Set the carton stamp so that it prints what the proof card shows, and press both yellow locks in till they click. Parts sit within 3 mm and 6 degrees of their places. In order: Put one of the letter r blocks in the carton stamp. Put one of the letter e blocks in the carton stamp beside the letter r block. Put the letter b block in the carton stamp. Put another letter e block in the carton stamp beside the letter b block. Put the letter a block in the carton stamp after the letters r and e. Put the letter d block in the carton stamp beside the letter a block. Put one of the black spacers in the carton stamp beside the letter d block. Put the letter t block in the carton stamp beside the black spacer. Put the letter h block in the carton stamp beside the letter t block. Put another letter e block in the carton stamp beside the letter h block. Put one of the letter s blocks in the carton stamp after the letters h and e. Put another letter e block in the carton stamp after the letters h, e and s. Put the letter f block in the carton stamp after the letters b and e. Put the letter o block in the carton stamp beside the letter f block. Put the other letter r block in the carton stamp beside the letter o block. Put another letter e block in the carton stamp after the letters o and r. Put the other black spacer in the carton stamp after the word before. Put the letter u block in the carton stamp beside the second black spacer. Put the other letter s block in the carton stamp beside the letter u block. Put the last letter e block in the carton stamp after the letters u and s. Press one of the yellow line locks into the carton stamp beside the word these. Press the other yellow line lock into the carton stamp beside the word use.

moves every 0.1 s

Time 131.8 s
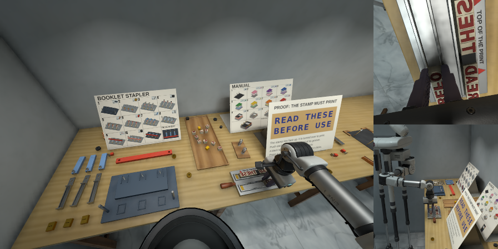C544 R589649311500600500482500598019e589580221

R500501500500500500509
hold
hold
hold
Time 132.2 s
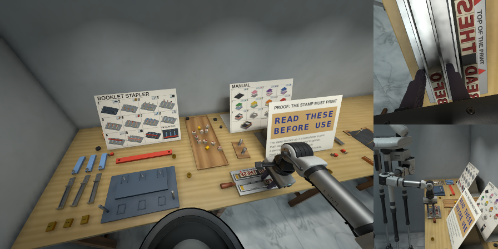C544 R589649310500600500482500598033e589581221

hold
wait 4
R500496500
R500491500
R500487500
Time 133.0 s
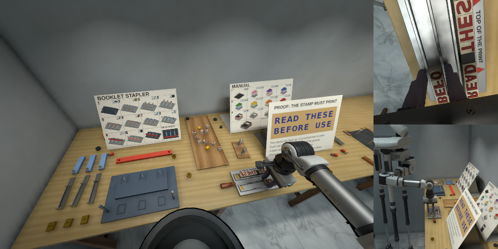C544 R589648310500600500482500598028e589580221

R499486502
R492490512500501500500
R483494525500503500500
R475497537500504500500
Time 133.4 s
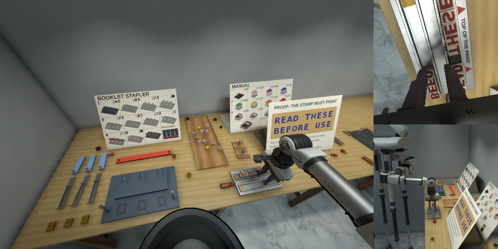C544 R586643316500600501484499599028e590577226

R470498544500504500500
R467499547500504500500
R466500549500505500500
R466500549500505500500
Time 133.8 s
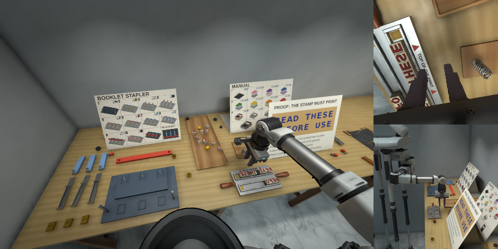C544 R572643335500600500490500600028e592577248

R466500549500504500500
R466500549501504500500
R465500549501505500500e487505554
R466500549501505500500e483505554
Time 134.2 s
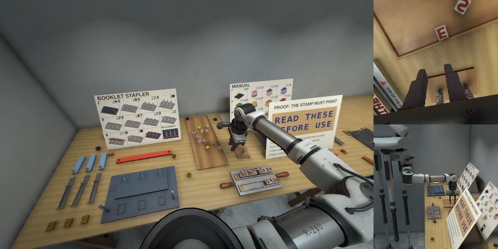C544 R558642357500600500497500600028e588577272

R466500549500504500500e479505554
R466500549501504500500
R466502549501505500500
R469504545501504499500
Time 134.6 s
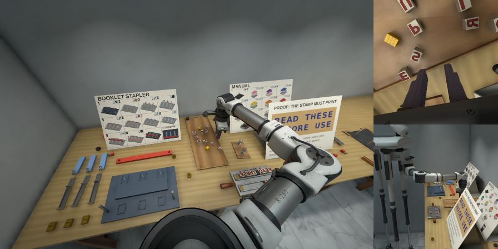C544 R543643378500600500504500600028e578580295

R473505540501503499500
R480505530501503500500
R486505521
R493503512501501500500
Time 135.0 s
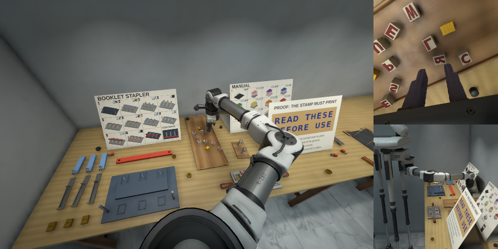C544 R534645391500600500508500600028e568581308

R497502506
hold
R500500500500500500500
R500500500
hold
R500501500
